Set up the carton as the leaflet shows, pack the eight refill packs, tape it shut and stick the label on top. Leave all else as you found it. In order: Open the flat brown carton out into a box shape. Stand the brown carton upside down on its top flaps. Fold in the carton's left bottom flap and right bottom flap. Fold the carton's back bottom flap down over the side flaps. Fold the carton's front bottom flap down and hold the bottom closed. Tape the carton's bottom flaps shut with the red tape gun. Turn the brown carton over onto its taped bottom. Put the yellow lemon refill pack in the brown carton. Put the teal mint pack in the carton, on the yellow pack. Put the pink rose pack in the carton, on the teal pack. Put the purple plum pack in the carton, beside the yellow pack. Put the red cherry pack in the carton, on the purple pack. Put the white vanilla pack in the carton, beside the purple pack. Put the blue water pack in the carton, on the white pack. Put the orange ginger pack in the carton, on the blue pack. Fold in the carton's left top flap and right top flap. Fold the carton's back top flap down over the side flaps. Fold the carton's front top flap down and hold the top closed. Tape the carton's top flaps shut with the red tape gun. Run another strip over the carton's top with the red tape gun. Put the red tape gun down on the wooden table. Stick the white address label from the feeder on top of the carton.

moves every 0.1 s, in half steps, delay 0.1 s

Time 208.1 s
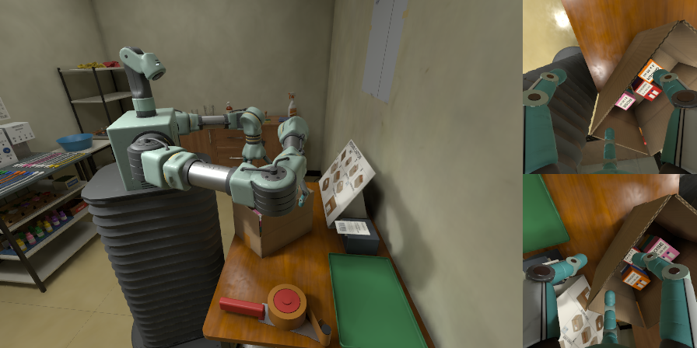C526 R523612428500600500439500579074t500455646i540522647m461522646e504565361 L490612471500600500599500513135t500575647i566462646m435462646e475568538

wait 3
R496498502
R496498504
hold
hold
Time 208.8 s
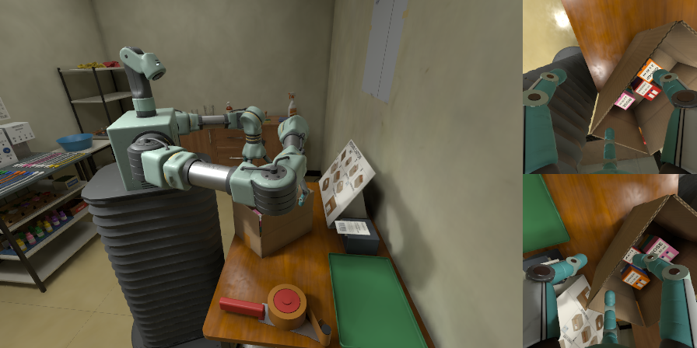C526 R523611428500600500439500579074t500455646i539523647m461522646e505565362 L490611471500600500599500513135t500575647i566462646m435462646e475568538

hold
hold
R507496525505502507500t500508500i493496500m507496500 L486496476
R516496553508502515500t500512500i490494500m510494500 L475496450
R532494589514504526500t500512500i490494500m510494500 L461496415
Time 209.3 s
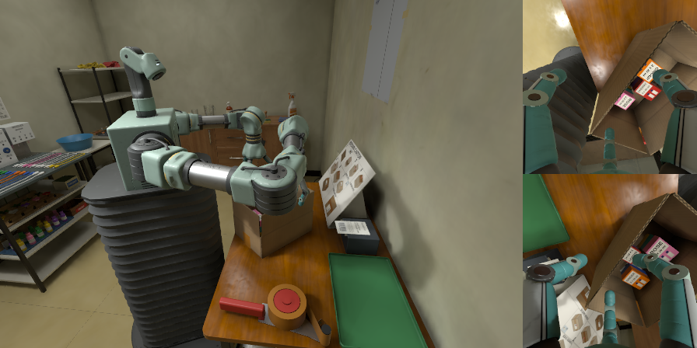C526 R523611429499600501439499579072t500456646i538522647m462522647e505565362 L490611471500600500599500513135t500575647i566462646m435462646e475568538

R542496613517504532500t500512500i490494500m510494500 L455496396
R550494631520504537500t500512500i489494500m510494500 L454496394500502500500
R551496640521506539500t500512500i489494500m510494500 L458496410e519496414
R549494641521506539500t500512500i489494500m511494500 L469496439
